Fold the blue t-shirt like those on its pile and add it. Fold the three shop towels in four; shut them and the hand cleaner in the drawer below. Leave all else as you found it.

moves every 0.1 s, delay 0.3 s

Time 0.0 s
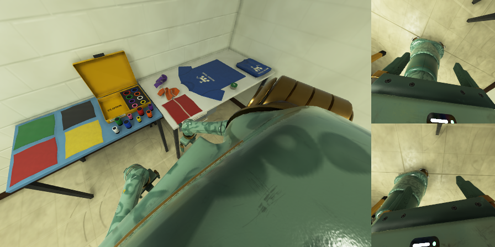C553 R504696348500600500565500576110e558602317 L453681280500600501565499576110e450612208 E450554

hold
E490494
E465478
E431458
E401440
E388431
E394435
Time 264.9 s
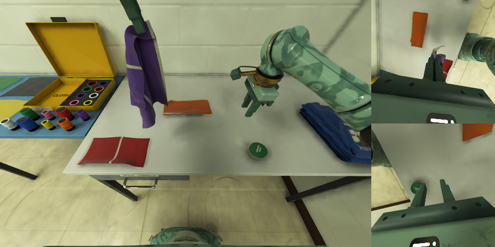C548 R557581335500599511500489599035e609552286 L476519335520596519499520402002e411502290 E500549

hold
R496499500500500503500
R490499500499500507500
R484500500498500511500
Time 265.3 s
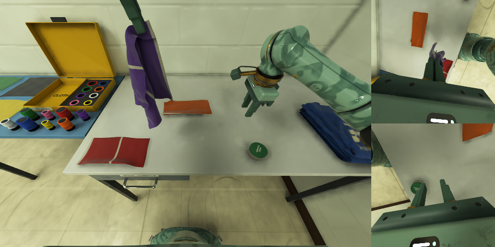C549 R557581335500599511500489599035e609552286 L476519335520596519499520402002e411502290 E500549

R480500500498499514500
R479500500498499515500
R479499500498500516503
R478499500497500516500
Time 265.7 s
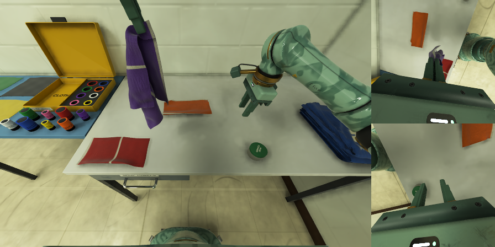C549 R552581335489599509500491600035e608556286 L476519335520596519499520402002e411502290 E500549

R478499500497500516500
R478498500498500516500e492520498
R478498500498499516500e491522498
R478498500498499516500e490520498
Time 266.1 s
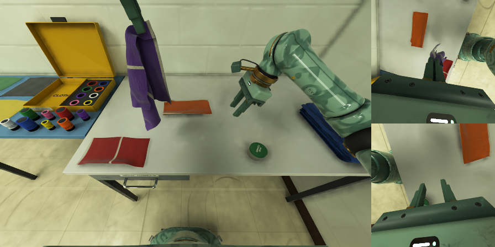C548 R543580335466594505501495600038e606562286 L476519335520596519499520402002e411502290 E500549

R479498500498500516503
R479498500499500516500
R479498500499500516500
R479497501500500516500
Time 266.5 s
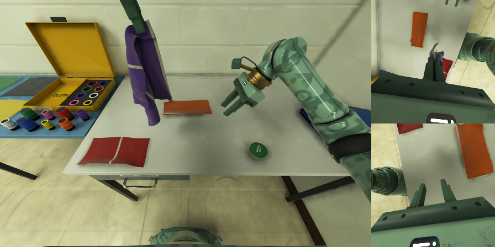C549 R534580336446584502501499600038e602570285 L476519335520596519499520402002e411502290 E500549

R479496501500500516500
R479496501500500516500
R479496500500500516500
R479496500501500516500e481524493
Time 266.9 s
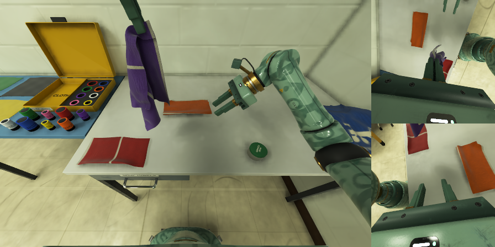C549 R526579336428570501501500600041e598579283 L476519335520596519499520402002e411502290 E500549

R479496501501500516500
R479496501500500516500
R481496501500501515500
R485496500500501513500
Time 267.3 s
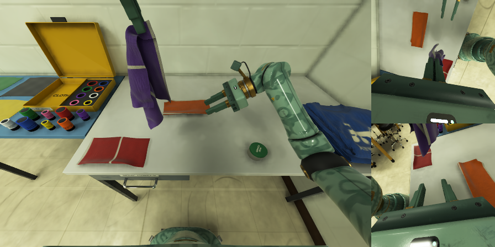C548 R517577337414552501501500600041e590588280 L476519335520596519499520402002e411502290 E500549

R489497500500500510500
R494498500
R497499499
hold
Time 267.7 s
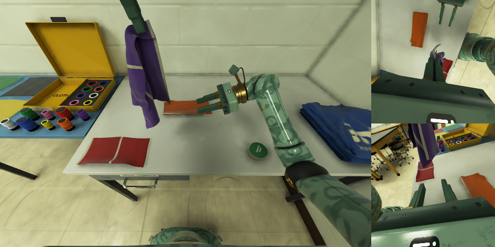C548 R510576337406534501501500600041e584594278 L476519335520596519499520402002e411502290 E500549

hold
hold
hold
hold
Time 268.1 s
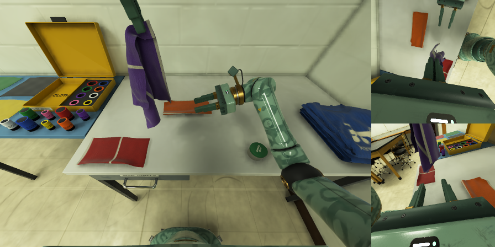C548 R509576337405531501501500600041e583594278 L476519335520596519499520402002e411502290 E500549

hold
hold
hold
hold
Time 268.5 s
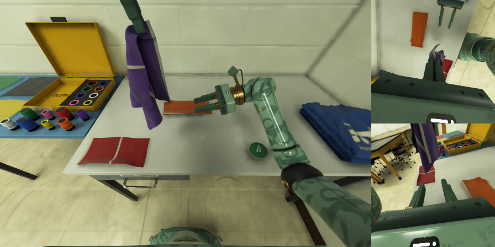C549 R509576337405531501501500600041e583594278 L476519335520596519499520402002e411502290 E500549

hold
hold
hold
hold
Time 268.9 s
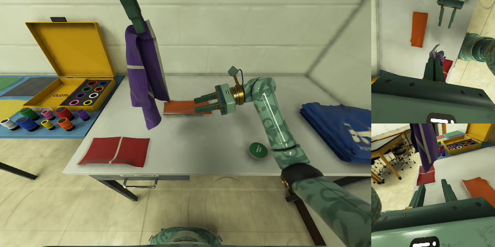C549 R509576337405531501501500600041e583594278 L476519335520596519499520402002e411502290 E500549

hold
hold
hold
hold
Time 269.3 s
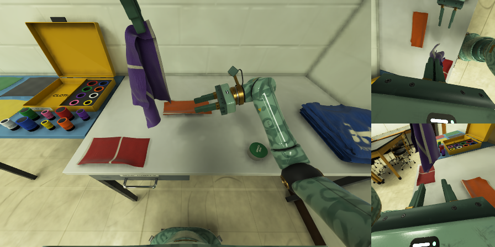C549 R509576337405531501501500600041e583594278 L476519335520596519499520402002e411502290 E500549

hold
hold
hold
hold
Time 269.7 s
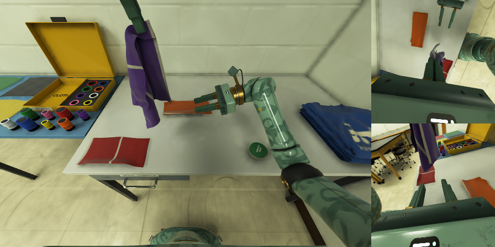C549 R509576337405531501501500600041e583594278 L476519335520596519499520402002e411502290 E500549

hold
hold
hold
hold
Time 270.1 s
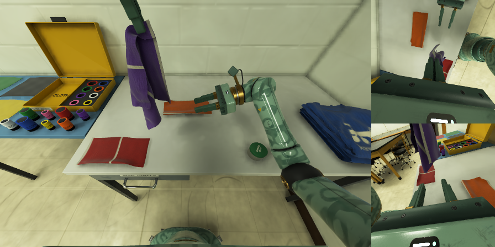C549 R509576337405531501501500600041e583594278 L476519335520596519499520402002e411502290 E500549

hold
R495497501
R489495502501500501504
R481492503
R476490503500500500504
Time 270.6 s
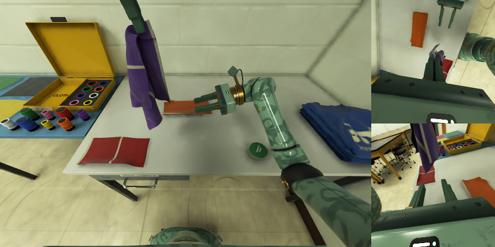C549 R509576337405531501501500600041e583594278 L476519335520596519499520402002e411502290 E500549

R474488504
R475488504e480495510
R474492503
R473496502
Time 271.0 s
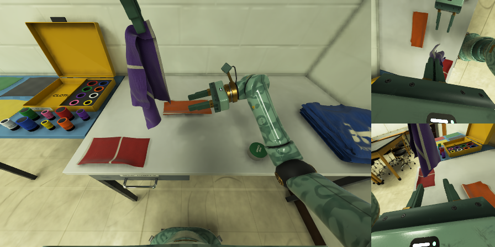C549 R500572339405531501501500600049e577592282 L476519335520596519499520402002e411502290 E500549

R472499501
R473500499
R478501499
R484501499
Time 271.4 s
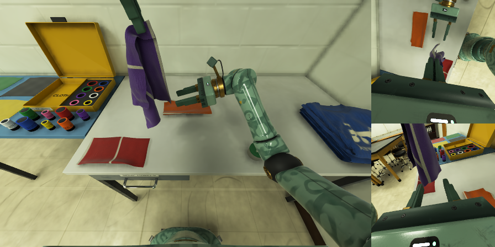C549 R489570340405531501501500600049e568591285 L476519335520596519499520402002e411502290 E500549

R492500499
hold
hold
hold
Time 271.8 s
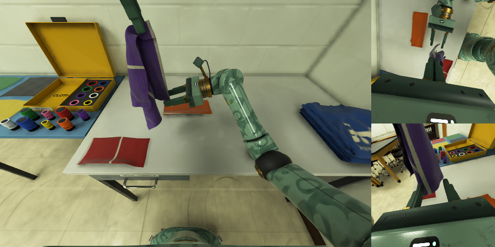C549 R481570340405531501501500600049e564591286 L476519335520596519499520402002e412502290 E500549

R500500500
hold
R500499499501500500500
R500499499
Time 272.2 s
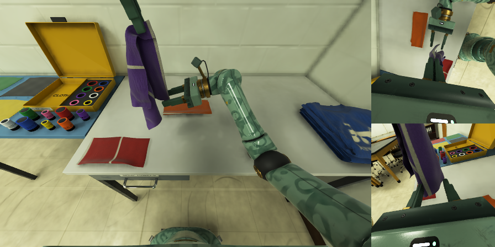C549 R481570340405531501501500600049e564591286 L476519335520596519499520402002e411502290 E500549

R500500499500500500476
R500500500
hold
hold
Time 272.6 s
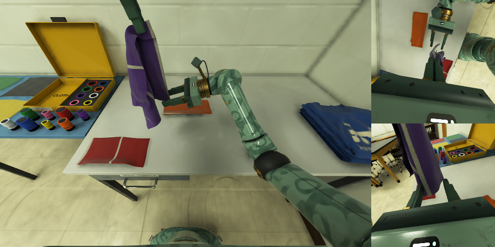C548 R481570340405531501501499600049e564591286 L476519335520596519499520402002e411502290 E500549

R500499499500500500475
hold
hold
hold
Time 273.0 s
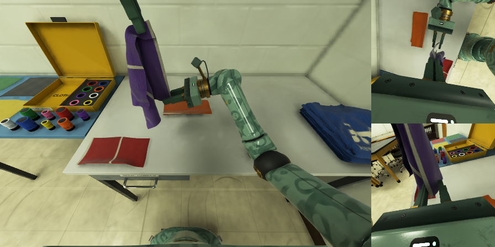C549 R481570340405531501501500600010e563591286 L476519335520596519499520402002e411502290 E500549

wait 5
R506498500501501498500 L500501501501500499500
R512495502503501496500 L500503502502501498500
R519493503504501493500 L500505504502501496500
R523491504505501490500 L500507506503501495500
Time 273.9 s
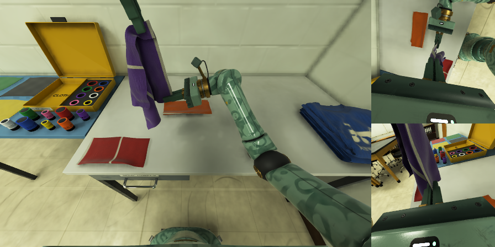C549 R481570340405531501501500600002e564590286 L476519335520596519499520402002e411503290 E500549

R526491505505501489500e518484509 L499508507503501495500
R526490505506501489500 L499508507504502495500
R526490505506501490500 L499507507504502494500
R526490505506501489500 L500507507504502494500
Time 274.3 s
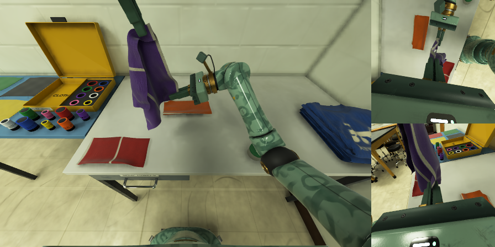C549 R489567342409541505503493600002e571585289 L476522338526594522499523403002e408508291 E500549

R527490505505501489500 L500507507504501494500
R527489505505501490500 L500508506504501495500
R527490505506501490500 L499508506503502495500
R526490504506502489500 L499508507503502495500
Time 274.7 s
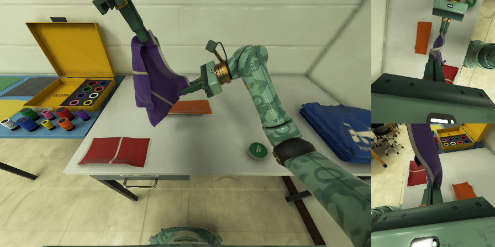C549 R500564344416554511503485599002e579578292 L475525341534590526498528404002e404515293 E500549

R524490505505502489500 L500508508504502494500
R521490506505502490500 L501509508504501495500
R517490507506503490500e505485504 L501512508504502495500
R514490507506504490500 L502514509504502495500
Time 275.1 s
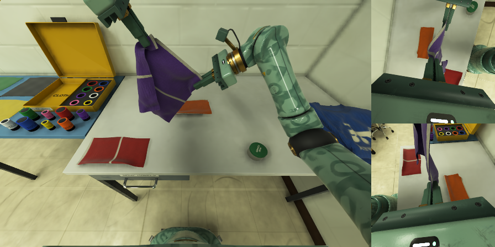C549 R511560346426565517502477597002e587569294 L475529344542586529498533406002e401521293 E500549

R511491507506504490500 L501514509503502495500
R511491508506504490500 L501513509503502495500
R512490508506504490500 L502514510504502495500
R512490507506504490500 L502514510504502495500
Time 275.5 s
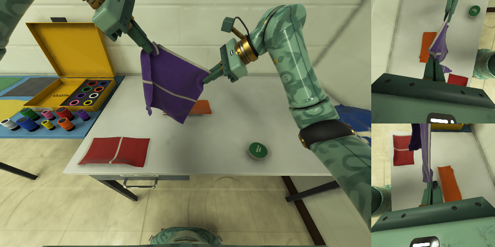C549 R518556349436573525503469595002e589563296 L476534348549581532498538408002e399529294 E500549

R512490507506504490500 L502514509504502495500
R512490507506504490500 L502513509504502496500
R512490507506503490500 L502514509504502496500
R512490507505503491500 L501513509504502495500
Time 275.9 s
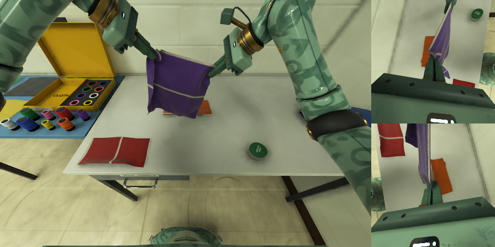C549 R522552353449579535503461592002e590556297 L477540352556576534498542409002e398537294 E500549

R511492506504503492500 L500511507503501496500
R508493504504503494500 L500508505502501498500
R505496501 L500504502501500499500
R503497500
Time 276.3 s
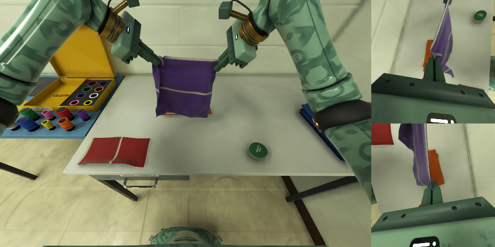C549 R527548356462582543501454589002e590550298 L478546356562569536499547412002e398545293 E500549

hold
L497500500
hold
hold
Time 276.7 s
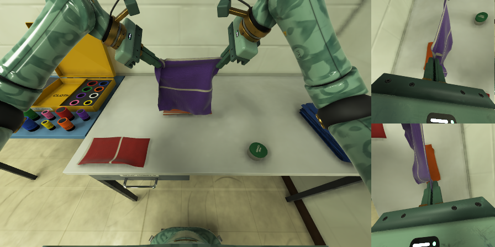C549 R528547357466582546501452588002e590549298 L479547357564568536499548412002e398546293 E500549

hold
hold
hold
hold
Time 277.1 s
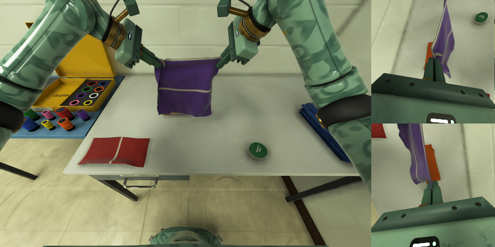C549 R528547357466582546501452588002e590549298 L478547357564567536499548412002e398546293 E500549

hold
hold
hold
hold
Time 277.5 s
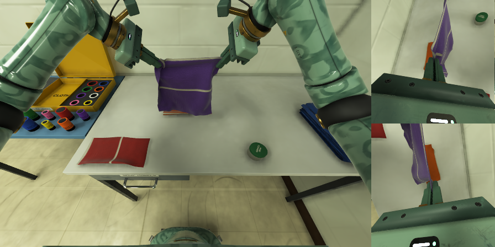C549 R528547357466582546501452588002e590549298 L478547357564567536499548412002e398546293 E500549

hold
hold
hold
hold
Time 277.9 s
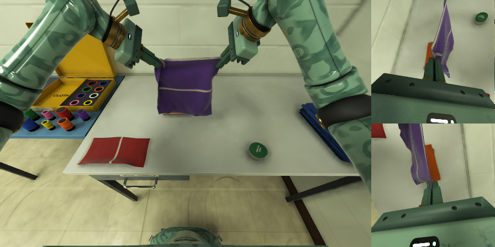C549 R528547357466582546501452588002e590549298 L478547357564567536499548412002e398546293 E500549

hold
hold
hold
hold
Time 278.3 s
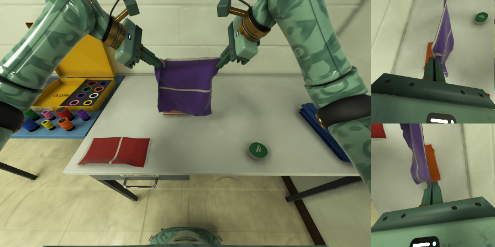C549 R528547357466582546501452588002e590549298 L478547357564567536499548412002e398546293 E500549

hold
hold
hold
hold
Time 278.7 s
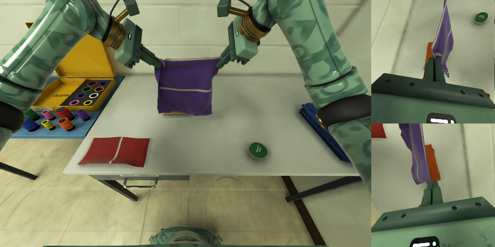C549 R528547357466582546501452588002e590549298 L478547357564567536499548412002e398546293 E500549

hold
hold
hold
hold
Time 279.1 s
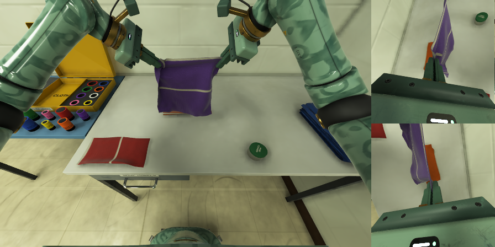C549 R528547357466582546501452588002e590549298 L478547357564567536499548412002e398546293 E500549

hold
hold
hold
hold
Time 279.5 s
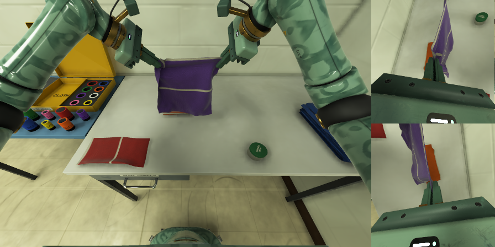C549 R528547357466582546501452588002e590549298 L478547357564567536499548412002e398546293 E500549

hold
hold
R502502500 L498503501
R501507502 L498508503
R501512504 L499514505500499502500
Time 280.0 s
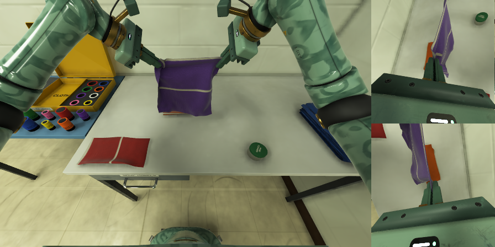C549 R528547357466582546501452588002e590549298 L478547357564567536499548412002e398546293 E500549

R501514505 L499517506
R501516505 L499519507
R500517505e496516499 L499520507
R500518506e495517498 L498520507
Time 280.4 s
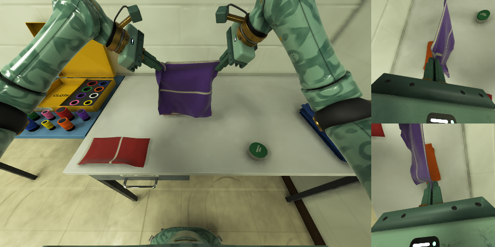C549 R528552358466582546501452588002e590553298 L479552359564568536499548412002e399549293 E500549

R500519506 L498521506
R501519505 L499520505500499501500
R501519503 L499520503
R501516498 L498517499
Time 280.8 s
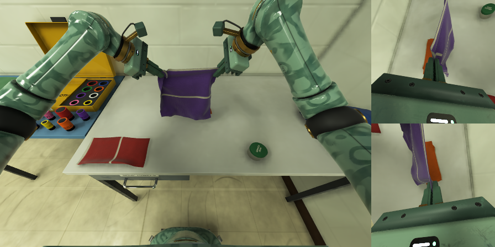C549 R528559361466582546501452588002e588559297 L479560362564568536499548412002e400554293 E500549

R500514492 L498515493
R501512485 L498511486
R501509481 L498509482
R501508480 L498509481
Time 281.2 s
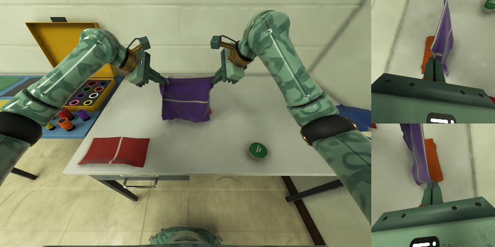C549 R528567361467582546501452587002e589564295 L479568362563568537499548412002e399558291 E500549

R500508480 L498510480
R500510481498500500500 L498511481499500501500
R501512481e507510492 L498512482
R501513481498499501500 L499513482498500501500
